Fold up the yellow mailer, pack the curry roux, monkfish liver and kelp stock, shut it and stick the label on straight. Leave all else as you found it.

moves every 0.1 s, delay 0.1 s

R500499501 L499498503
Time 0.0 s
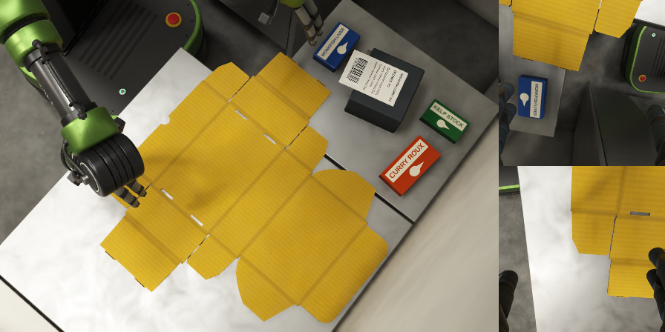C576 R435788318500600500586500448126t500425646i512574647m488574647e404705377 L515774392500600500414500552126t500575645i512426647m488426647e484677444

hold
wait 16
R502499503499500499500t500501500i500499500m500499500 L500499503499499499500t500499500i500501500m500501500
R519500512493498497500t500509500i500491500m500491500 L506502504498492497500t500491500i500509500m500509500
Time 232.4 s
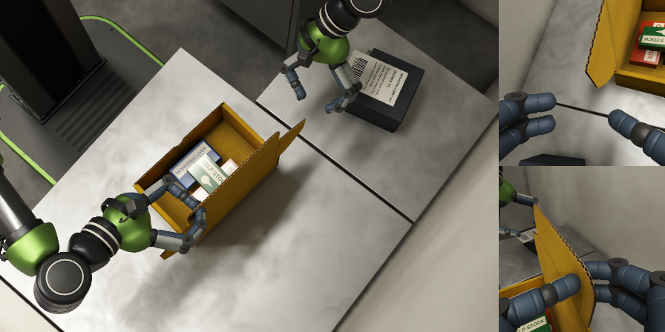C576 R484747296592531524530485406000t500491628i512508630m488509630e383710331 L530768346497573432417536543046t500532629i512469631m488469631e472705418

Ri500489494
hold
Rt500513491
R499499501
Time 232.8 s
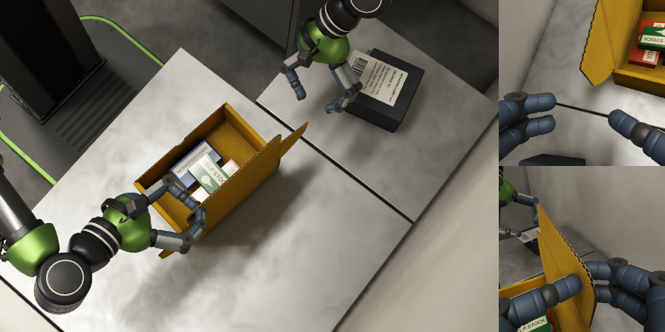C576 R484747296592531525530485406000t500492628i512508630m488508630e384710331 L530768346497573432417536543046t500532629i512469631m488469631e472705418

hold
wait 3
R500499500
hold
hold
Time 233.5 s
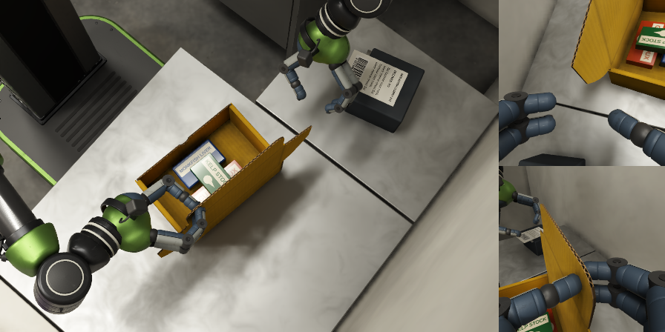C576 R484747296592531524530485406000t500492628i512508630m488508630e384710331 L530768346497573432417536543046t500532629i512469631m488469631e472705418

hold
hold
R496500504491495493500
R492501507482490485500
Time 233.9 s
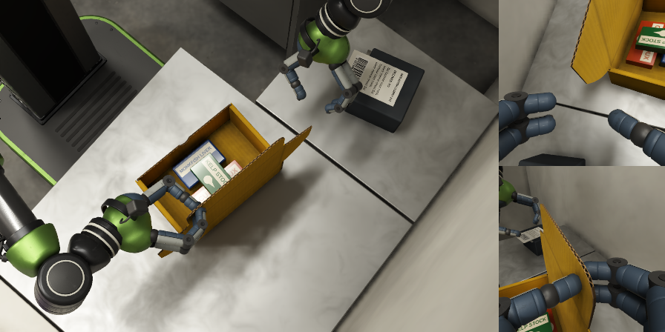C576 R484747296592530525531483406000t500492628i512508630m488508630e384710331 L530768346497573432417536543046t500532629i512469631m488469631e472705418

R489503510475486480500
R488505511472485479500
R489507511470484481500
R489509510469484482500
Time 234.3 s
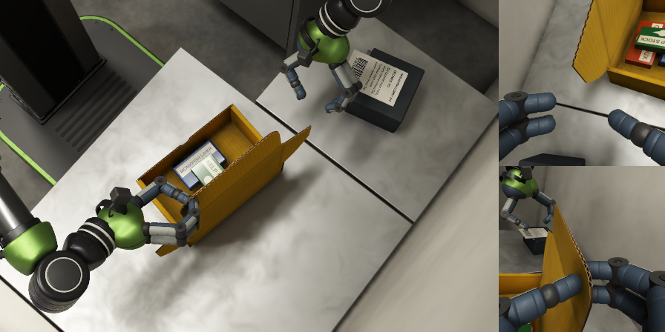C576 R481747299593517532537455419000t500492628i512509631m488506629e383710332 L530768347497573432417536543046t500532629i512469631m488469631e472705418

R490511509468485483500t500512492i500487492m500494496
R490514508467487483500
R491516507466490483500
R492517506466493482500
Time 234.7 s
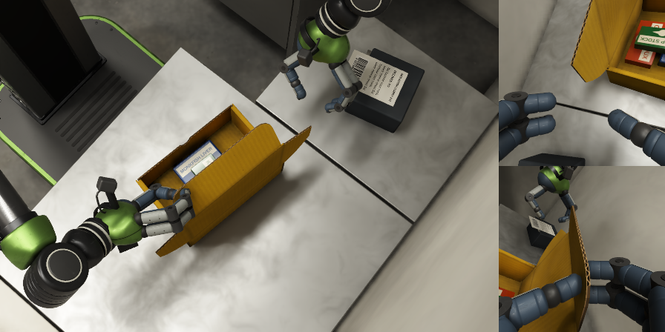C576 R478750302590511543533419451000t500493628i512509630m488507628e380711335 L530768347497573432417536543046t500532629i512469631m488469631e472705418

R493517505466495480500
R494517504467497479500
R495517503468498477500
R496516502469500475500
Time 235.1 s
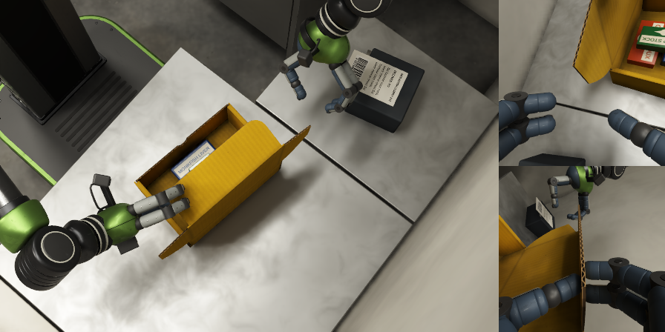C576 R476755304590505544513402486000t500493628i512509630m488507629e375713341 L530768346497573432417536543046t500532629i512469631m488469631e472705418

R498516500470500473500
R499516499471501472500
R500516497472501472500
R501515497474501476500
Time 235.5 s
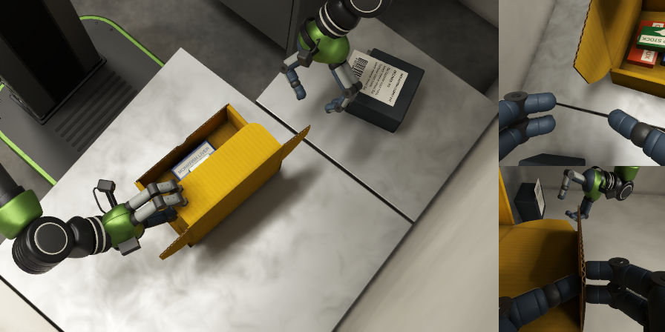C576 R476759304589492545485402513000t500493628i512509630m488507628e373714343 L530768346497573432417536543046t500532629i512469631m488469631e472705418

R500507498488501490500
R498497500504501506500t500508494i500490494m500495498
R497490502518501518500t500503498i500497498m500498499
R496487503523500523500t500499500i500501500m500501500
